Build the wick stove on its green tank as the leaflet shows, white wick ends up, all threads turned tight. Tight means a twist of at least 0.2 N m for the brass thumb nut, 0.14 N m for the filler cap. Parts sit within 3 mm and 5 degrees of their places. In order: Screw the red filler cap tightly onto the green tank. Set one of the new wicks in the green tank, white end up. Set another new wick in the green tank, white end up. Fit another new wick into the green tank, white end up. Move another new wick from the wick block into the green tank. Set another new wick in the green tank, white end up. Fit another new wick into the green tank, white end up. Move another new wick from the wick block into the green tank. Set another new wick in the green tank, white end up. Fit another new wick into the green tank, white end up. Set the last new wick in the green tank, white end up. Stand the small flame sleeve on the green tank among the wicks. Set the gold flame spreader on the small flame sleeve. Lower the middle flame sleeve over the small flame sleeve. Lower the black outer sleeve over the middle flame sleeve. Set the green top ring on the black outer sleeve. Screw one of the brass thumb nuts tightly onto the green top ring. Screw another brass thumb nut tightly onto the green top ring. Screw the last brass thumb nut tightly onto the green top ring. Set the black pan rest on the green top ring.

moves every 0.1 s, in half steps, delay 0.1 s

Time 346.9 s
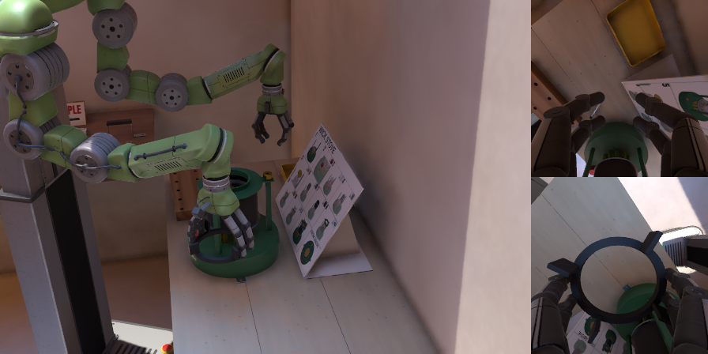C529 R471704548500600499412501547121t519430647i518567647m482566647r482431647e399660569 L503703681500600500593500463040t519528646i518472647m482472646r482528646e429661677

R502430590501518502500
R502442595501520502500
R503458602500520500500
R502476608502518499500
R501488610503518500500
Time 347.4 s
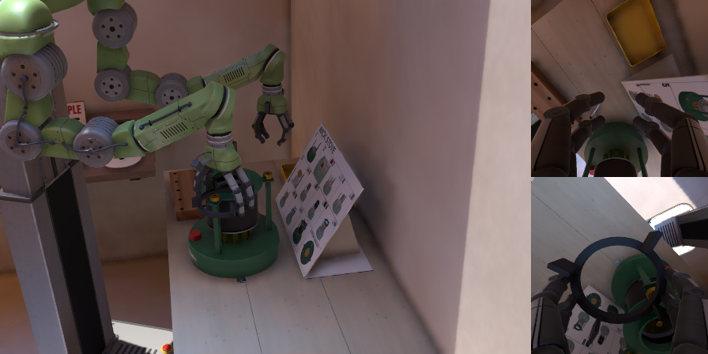C529 R472690572500600499422501562121t519430647i518567647m482566647r482431647e399653576 L503703681500600500593500463040t519528646i518472647m482472646r482528646e429661677

R503494609503518500500
R503496609500518500500
R502496605502516499500
R501496596502516499500
R498500576503512500500t498523505i501461503m501462503r501542503
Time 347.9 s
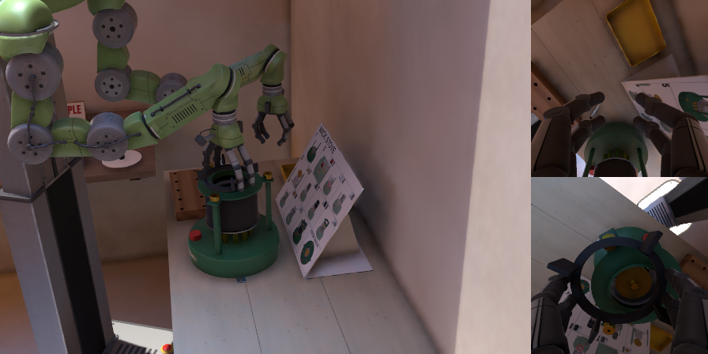C529 R473689601500600499432501574121t519430647i518567647m482566647r482431647e402654585 L503703681500600500593500463040t519528646i518472647m482472646r482528646e429661677

R497506547503508500500
R498510521
hold
hold
hold
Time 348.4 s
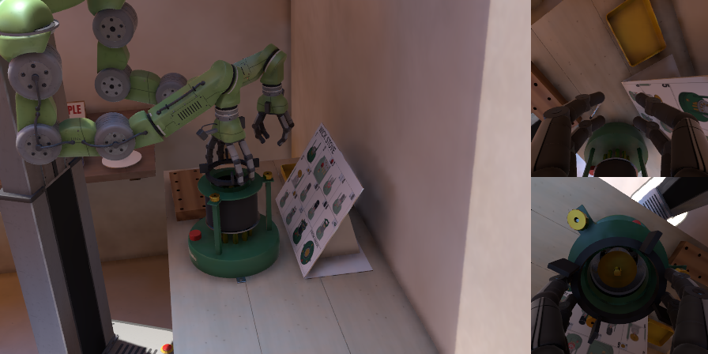C529 R474691610500600500436500577121t519430648i518567647m482566647r482431647e405656589 L503703681500600500593500463040t519528646i518472647m482472646r482528646e429661677

hold
hold
hold
R498498497
hold
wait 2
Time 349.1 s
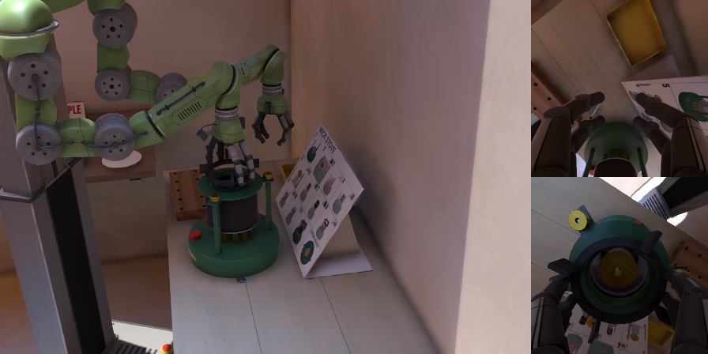C529 R474691609500600500436500577121t519430648i518567647m482566647r482431647e404656589 L503703681500600499593500463040t519528646i518472647m482472646r482528646e429661677

R497506500
R497516500
R497520500
R497520500
R496518498
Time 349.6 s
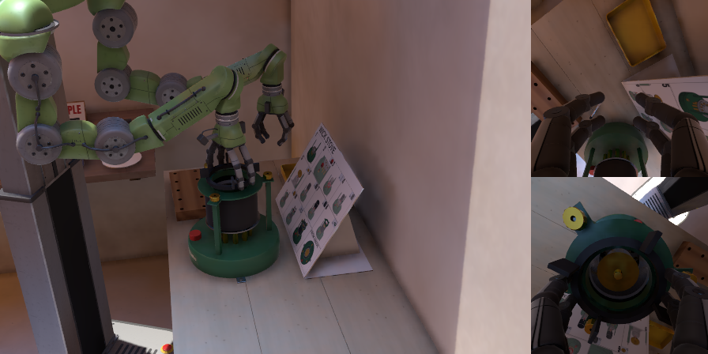C529 R474695610500600500436500577121t519430648i518567647m482566647r482431647e404659589 L503703681500600499593500463040t519528646i518472647m482472646r482528646e429661677

R496516498499500498500
hold
R497500500
hold
hold
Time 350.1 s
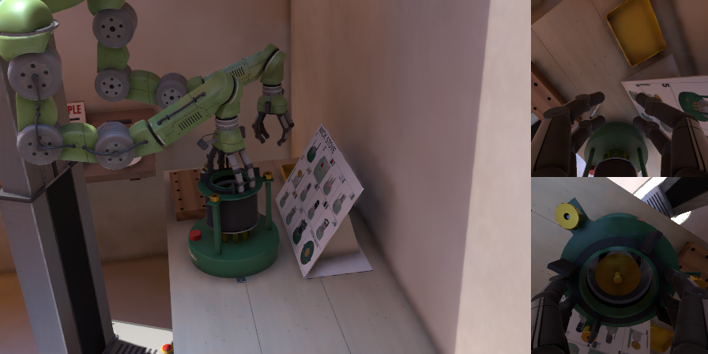C529 R474698610500600500436501577121t519430648i518567647m482566647r482431647e404662589 L503703681500600499593500463040t519528646i518472647m482472646r482528646e429661677

R497502500t500516504i500471504m500471504r500532505
Rt500506501i500490502m500490502r500511502
R496502498t500499500i500501500m500501500r500499500
R496498498t500499500i500501500r500499500e499490498 Le503502500
R496482498t500499501i500502501m500502501r500499501
R496464498t500498500i500502501m500502501r500499501
R500444493500496500500t500496499i500503500m500503500r500497500
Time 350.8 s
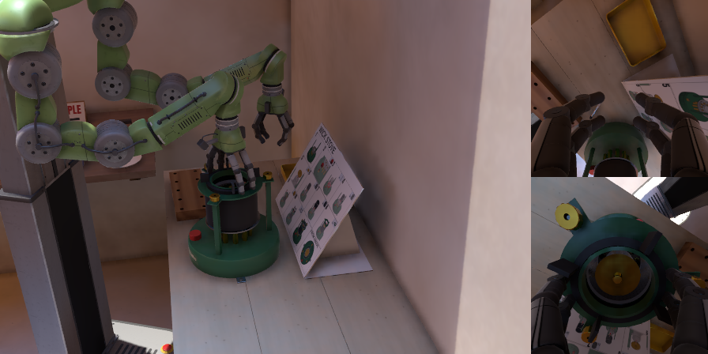C529 R474697610500600500436500577126t519427647i518570647m482569647r482428646e404660589 L503703681500600499593500463040t519528646i518472647m482472646r482528646e429661677

R506436481500492500500t500498499i500504499m500505499r500497499
R517448455500480500500i500504498m500505498
R528468433500468500500t500500499
R536486414500458500500
R541496403500454500500r500499500
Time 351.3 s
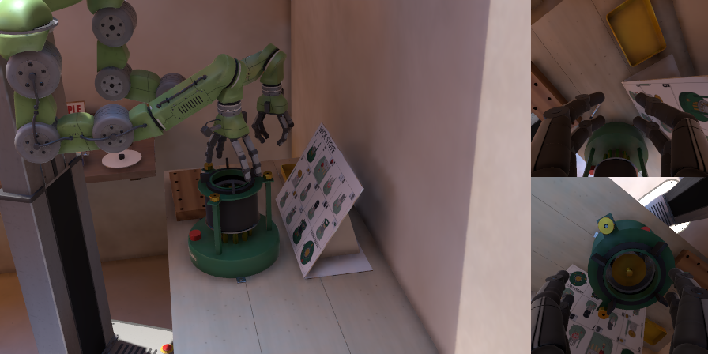C529 R477684601500600500426500568126t519425646i518575646m482575646r482425646e406649586 L503703682500600499593500463040t519528646i518472647m482472646r482528646e429662677

R539502397500452500500
R535506398499452498500
R523512399499452498500
R510520399499452498500
R502524397499454498500
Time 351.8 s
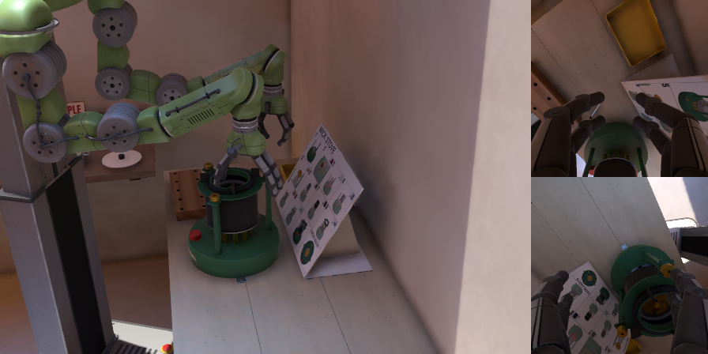C529 R487686576500600500405499531126t519424646i518576646m482576646r482424646e413645577 L503703681500600499593500463040t519528646i518472647m482472646r482528646e429662677

R498528395499454498500
R497530398499456498500
R498526405499458498500
R497520428499468498500
R496512451499478498500
